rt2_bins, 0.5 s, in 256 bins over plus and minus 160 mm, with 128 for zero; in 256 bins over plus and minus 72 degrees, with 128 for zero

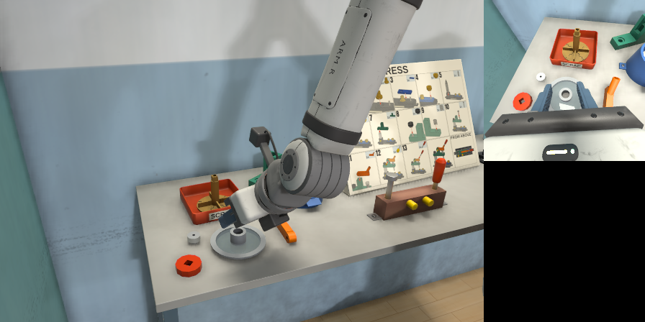R 540 234 62, 69 -24 -68, -33 -94 0, 46. Camera 229 680 408, 51 -76 -40, -83 -56 0

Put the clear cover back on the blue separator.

0 129 128 104 128 128 128 147
